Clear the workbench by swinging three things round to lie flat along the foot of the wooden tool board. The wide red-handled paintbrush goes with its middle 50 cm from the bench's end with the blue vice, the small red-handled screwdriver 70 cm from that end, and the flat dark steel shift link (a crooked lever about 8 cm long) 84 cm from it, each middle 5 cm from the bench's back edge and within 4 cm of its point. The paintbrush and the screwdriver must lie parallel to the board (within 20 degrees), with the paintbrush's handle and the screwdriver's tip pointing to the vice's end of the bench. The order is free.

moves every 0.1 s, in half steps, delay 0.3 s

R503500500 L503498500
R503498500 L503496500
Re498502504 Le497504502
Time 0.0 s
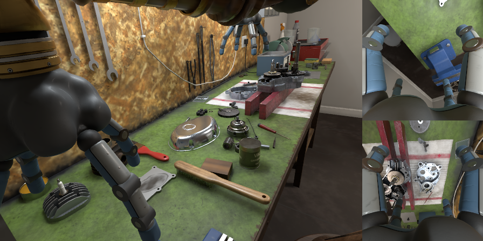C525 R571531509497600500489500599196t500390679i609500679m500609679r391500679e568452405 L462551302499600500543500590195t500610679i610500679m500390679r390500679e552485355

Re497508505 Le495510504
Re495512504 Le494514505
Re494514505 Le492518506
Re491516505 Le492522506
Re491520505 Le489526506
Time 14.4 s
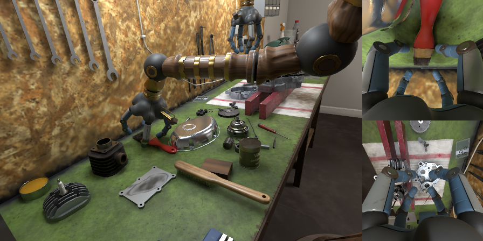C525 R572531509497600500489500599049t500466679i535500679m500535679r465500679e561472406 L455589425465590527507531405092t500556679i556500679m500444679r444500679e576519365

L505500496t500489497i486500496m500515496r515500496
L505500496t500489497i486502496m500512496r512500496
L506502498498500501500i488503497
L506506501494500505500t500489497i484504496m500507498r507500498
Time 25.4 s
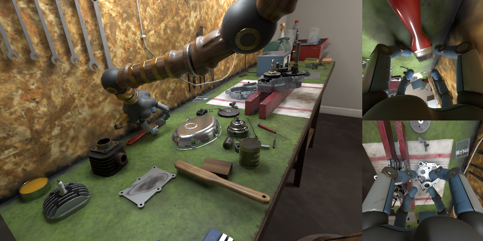C525 R572531509497600500489500599049t500466679i535500679m500535679r465500679e561472406 L461586449524578559403523508084t500553679i553501679m500449678r449500678e538504366

L555422476500488497500t500488500i487498499m500512500r512500500
L572428478498482494500t500488500i487499500m500512500r512500500
L585434481498478491500t500490500i488500500m500511500r511500500
L592438483498476491500t500496498i494500498m500505498r505500498e584542464
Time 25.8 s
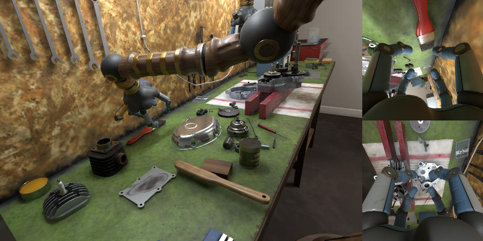C525 R572531509497600500489500599049t500466679i535500679m500535679r465500679e561472406 L467572444521577560403523505067t500543679i545501679m500456679r456500679e553513364

L593440482498474491500t500499500i498500500m500501500r501500500e579540455
L594440484498472491500t500499500i498500500m500501500r501500500e570536444
L599446483500472490500t500493498i491500497m500509497r509500497e561534429
L603456482500470490500t500488495i483500492m500517493r517500493
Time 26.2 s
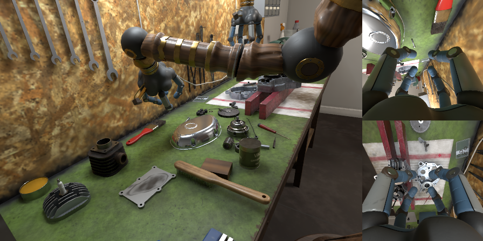C525 R572531509497600500489500599049t500466679i535500679m500535679r465500679e561472406 L484558440513578561405527487046t500533678i533500678m500467678r467500678e572523355

L602474480498470491500t500500501i500500501m500501501r501500501
L602486480498470491500t500500501i499500501m500500501r500500501
L600500481498472491500t500506504i509500505m500492505r492500505
L597512484500472490500t500503501
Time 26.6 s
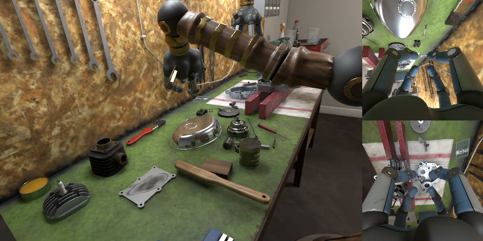C525 R572531509497600500489500599049t500466679i535500679m500535679r465500679e561472406 L505548437502578562412531464028t500525675i523500674m500477674r477500674e583531333

L597522484500472490500
L599532483498472491500m500498500r498500500
L600542481497472492500
L599550483499472493500
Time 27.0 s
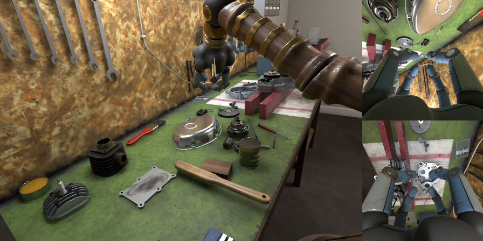C525 R572531509497600500489500599049t500466679i535500679m500535679r465500679e561472406 L526549433493580560424535445040t500530679i530500679m500470679r470500679e580533306

L597556484499472493500
L592560483497472492500
L588562486497474492500
L584562487498474494500
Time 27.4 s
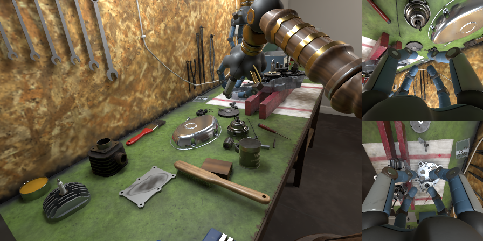C525 R572531509497600500489500599049t500466679i535500679m500535679r465500679e561472406 L547559429484581556440537429042t500531679i531500679m500469679r469500679e576532290

L577556487498476494500
L560544488498482494500
L542530492499490496500
L520514497499496498500
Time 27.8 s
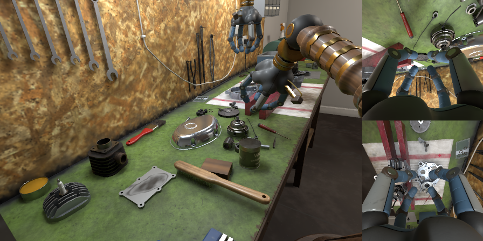C525 R572531509497600500489500599049t500466679i535500679m500535679r465500679e561472406 L567574426476583550460539417042t500531679i531500679m500469679r469500679e578531288

hold
L502498499
hold
L503504500
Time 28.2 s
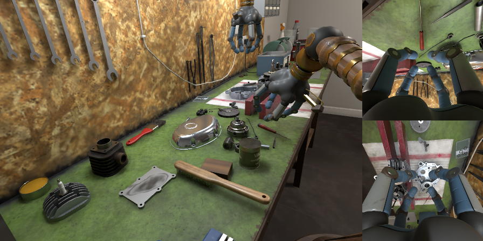C525 R572531509497600500489500599049t500466679i535500679m500535679r465500679e561472406 L572578425474584549465539415042t500531679i531500679m500469679r469500679e578531288

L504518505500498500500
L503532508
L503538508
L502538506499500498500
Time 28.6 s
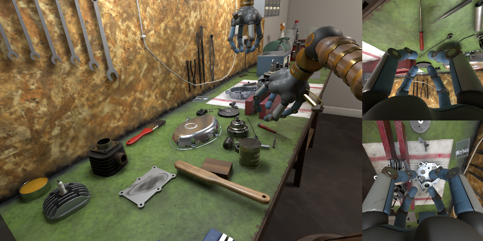C525 R572531509497600500489500599049t500466679i535500679m500535679r465500679e561472406 L572579425475584548465539415042t500531679i531500679m500469679r469500679e578531289

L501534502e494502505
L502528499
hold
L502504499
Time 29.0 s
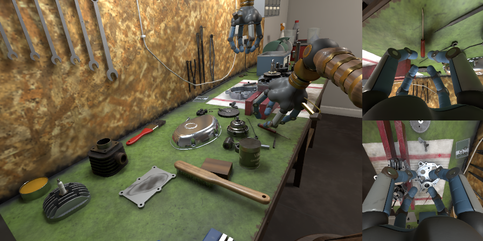C525 R572531509497600500489500599049t500466679i535500679m500535679r465500679e561472406 L572587427475584548466538414042t500531679i531500679m500469679r469500679e578532290

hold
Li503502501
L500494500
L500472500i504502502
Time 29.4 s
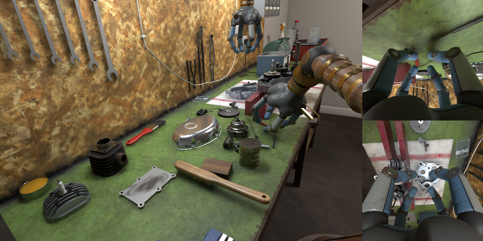C525 R572531509497600500489500599049t500466679i535500679m500535679r465500679e561472406 L572590427475584548466538414042t500531679i528499678m500469679r469500679e578532290

L500452500
L502446499i501500500
L502456499i499499499
L502476499
hold
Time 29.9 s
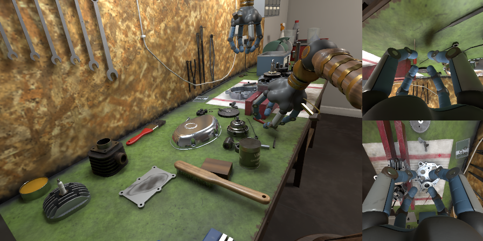C525 R572531509497600500489500599049t500466679i535500679m500535679r465500679e561472406 L572582427475584548466538414042t500531679i532501679m500469679r469500679e578532290

hold
hold
hold
L506504511507504502500
L509510524513506507500t500497499i495500498m500505498r505500498
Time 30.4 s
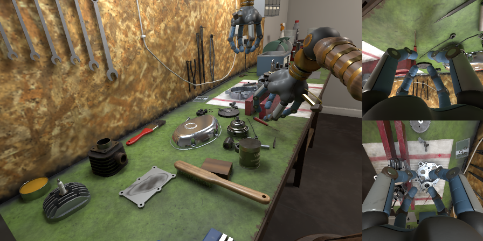C525 R572531509497600500489500599049t500466679i535500679m500535679r465500679e561472406 L572579427475584548466538414042t500531679i531500678m500469679r469500679e579532290

L509514534517508509500t500498500i499500500m500502500r502500500
L510516538520512509500t500497499i496500499m500504499r504500499
L511526533517512509500t500494497i491500496m500509496r509500496
L509532524513508507500t500499500i499500500m500501500r501500500
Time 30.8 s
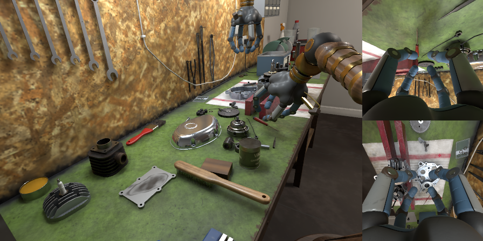C525 R572531509497600500489500599049t500466679i535500679m500535679r465500679e561472406 L573581432474579555461543419038t500529678i528500678m500472678r472500678e578532290

L507536512508504504500t500496499i495500498m500505498r505500498
L504534505t500503502i503500502m500497502r497500502
L502520499i504500502m500496502r496500502
hold
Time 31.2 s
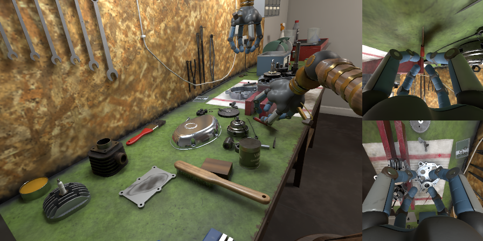C525 R572531509497600500489500599049t500466679i535500679m500535679r465500679e561472406 L575588438473572564454549426029t500525677i524500676m500476676r476500676e578532290

hold
hold
L502500499502500499500m500501500r501500500
Lt500497499i495500498m500505498r505500498
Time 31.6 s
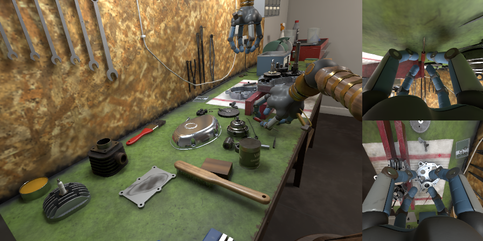C525 R572531509497600500489500599049t500466679i535500679m500535679r465500679e561472406 L574590438473572564454549426036t500528678i528500678m500472678r472500678e578532290

L502500496t500499500i499500500m500501500r501500500
L502502496500502500500t500496501i497500501m500504501r504500501
L502502496t500497501i498500501
L503502495t500496501i497500501m500504501r504500501
L505502496t500495500i495500500m500506500r506500500
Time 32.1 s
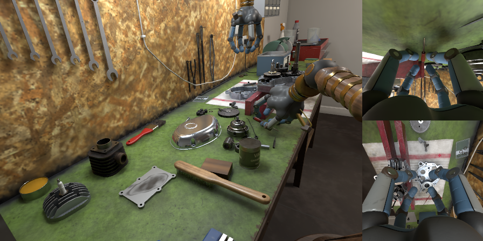C525 R572531509497600500489500599049t500466679i535500679m500535679r465500679e561472406 L575590437474572565454550426032t500527678i526500678m500474678r474500678e578532289

L503502498t500495500i493500500m500506499r506500499
L502504499t500495500i495500500m500506500r506500500
L502504499t500495500i495500500m500506500r506500500
L502504499t500495500i495500500m500505500r505500500
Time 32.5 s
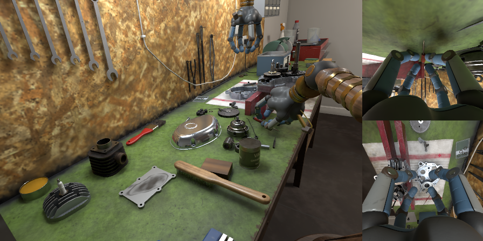C525 R572531509497600500489500599049t500466679i535500679m500535679r465500679e561472406 L575591437474572565453550427022t500521679i523500679m500479679r479500679e578531288

Lt500495500i495500500m500506499r506500499
L502502499t500495500i494501500m500506500r506500500
Lt500495500i494501500m500506500r506500500
Lt500494500i493502499m500506500r506500500
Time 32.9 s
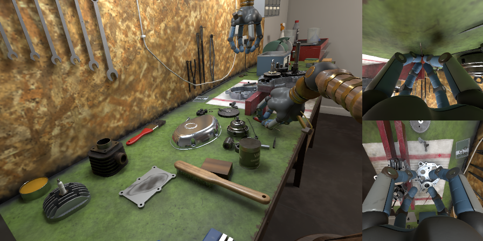C525 R572531509497600500489500599049t500466679i535500679m500535679r465500679e561472406 L575592437474572565453550427009t500514679i517499679m500485679r485500679e578531288

Lt500493499i491502498m500506499r506500499
Lt500495497i491502496m500507496r508500496
Lt500489494i483502491m500516491r516500491
L502500499t500485491i477503487m500522487r522500487
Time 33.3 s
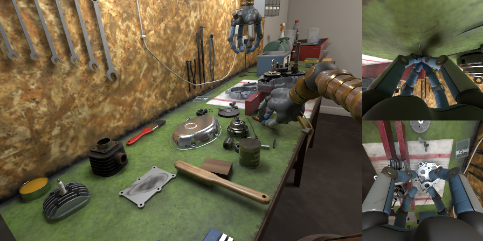C525 R572531509497600500489500599049t500466679i535500679m500535679r465500679e561472406 L575592436474572565453550427003t500511681i515498681m500488681r488500681e578531288

L502484499t500483491i475503485m500524486r524500486e491498502
L500468497
L499452493
L497446487
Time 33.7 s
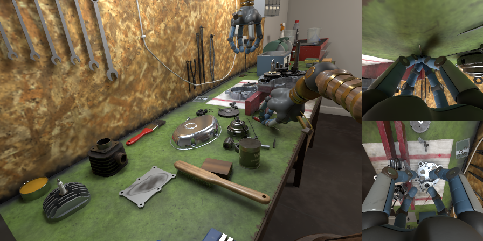C525 R572531509497600500489500599049t500466679i535500679m500535679r465500679e561472406 L575591436474572565454550427000t500510680i513498681m501491680r490500681e577531288

L497450487
L497460490i476502486
L498478494m499522487r522500486
hold
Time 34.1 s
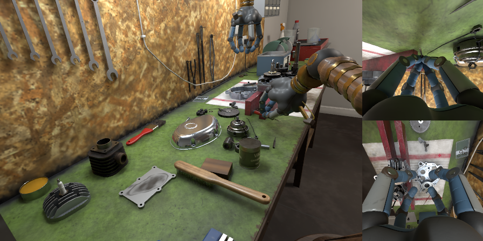C525 R572531509497600500489500599049t500466679i535500679m500535679r465500679e561472406 L574580434475572565453550427000t500510681i513498681m501491680r490500681e576531286

L502500499t500485491i477502486m499521487
Lr522500487
hold
R502504499e500506503 L502498499t500484491i476502486m499522486r522500486e498506504
R502514499e500514503 Lr523500486e498516504
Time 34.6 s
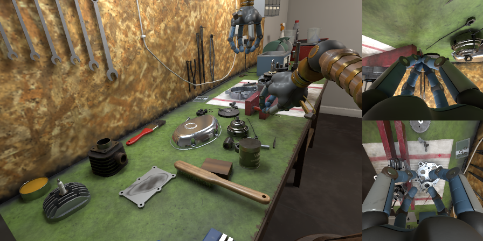C525 R572531509497600500489500599049t500466679i535500679m500535679r465500679e561472406 L574577434474572565454550427000t500510681i513498681m501491681r490500681e576530285

R502522499e500524503 L502498499e501526504
R502528499e500530503 Lt500485491i477502486m499521487r522500486e501532504
R503530500e500532503 Li477502487r521500487e502536506
R503530500e500532503 Le502534506
R503526498e500528503 Lt500484491i476502486r522500486e502530506
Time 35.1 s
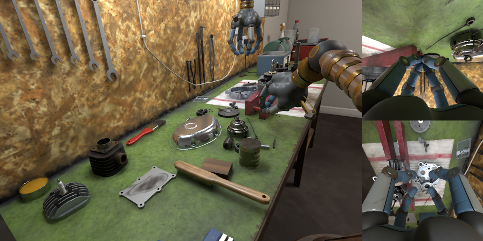C525 R572535509497600500489500599049t500466679i535500679m500535679r465500679e561477406 L574577433474572565453550427000t500510681i513498681m501491681r490500681e576535285

R503520498e501520502 L503500500e502522506
R502510499e500512503 Lt500485491i477502486r522500487e501512504
Lm499520487r521500487
L502498499
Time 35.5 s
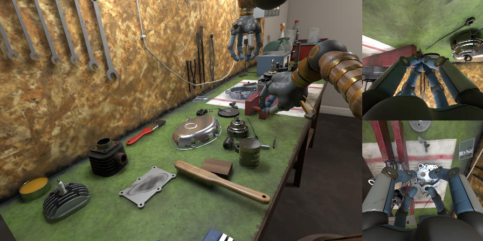C525 R572541509497600500489500599049t500466679i535500679m500535679r465500679e561483406 L574577434475572565453550427000t500510681i513498682m501491681r490500681e576542286

Lt500484491m500521487r522500486
Li476502486r523500486
hold
L489496506501504502500i477502486r522500487
L468490515501510502500t500485491r521500487
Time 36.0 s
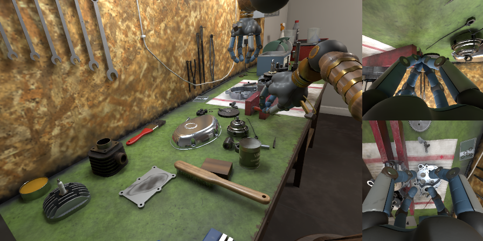C525 R572542509497600500489500599049t500466679i535500679m500535679r465500679e561483406 L574577433474572565453550427000t500510681i513498682m501491680r490500681e576542286

L446486525500516503500m499520487
L425482534501522504500m499521487
L412480540501526504500r522500486
L407480541501528504500t500484491i476502486m500522487
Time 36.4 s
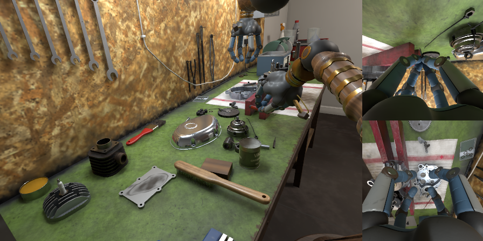C525 R572542509497600500489500599049t500466679i535500679m500535679r465500679e561483406 L567576437478571567448549430000t500510680i513498681m501491681r490500681e576542288

L408480542501528504500
L407482544501528504500
L411486543502528506500t500485491i477502486m499521487r522500487
L416490539502526506500m499520487r521500487
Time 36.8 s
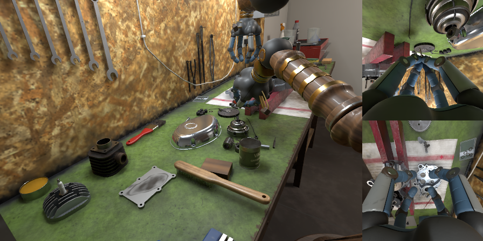C525 R572542509497600500489500599049t500466679i535500679m500535679r465500679e561483406 L547572446490571570433547442000t500510681i513498682m501491681r490500681e578544298

L422492537501524504500
L425494534501522504500m499521487r522500487e529486633
L425498534499522506500t500484491i476502486r522500486
L425502537499522506500
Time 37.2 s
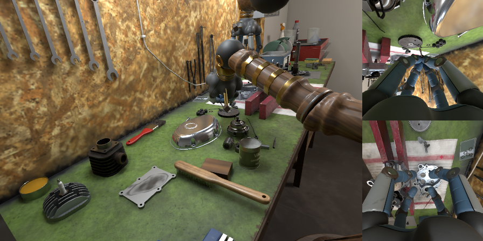C525 R572542509497600500489500599049t500466679i535500679m500535679r465500679e561483406 L529570455503570571422546458000t500510680i513498682m500491681r490500681e584545321

L417504540499522506500
L414508540499524506500t500485491i477502486r522500487
L412510540501526507500
L413514539501526507500e413432600
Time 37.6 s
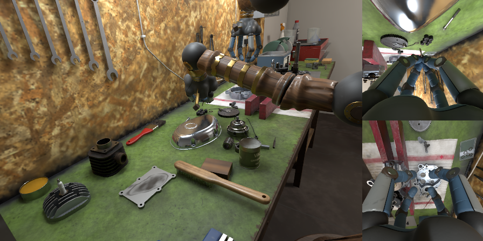C525 R572542509497600500489500599049t500466679i535500679m500535679r465500679e561483406 L509571465515570570414544475000t500510681i513498682m500491681r490500681e583537350

L417518538499522506500e405428583
L426522536499520506500r522500486e399428563
L441536535499514506500t500484491
L458550531498508504500
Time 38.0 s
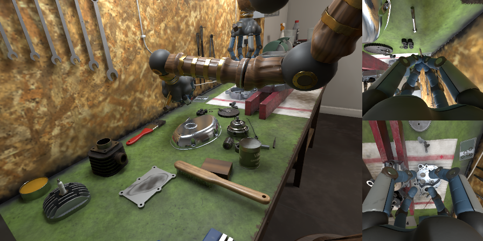C525 R572542509497600500489500599049t500466679i535500679m500535679r465500679e561483406 L493574473526569567410542491000t500510680i513498681m500491681r490500681e565523372

L476554524
L488548517t500485491r522500487
L497540510500498503500
L501530504
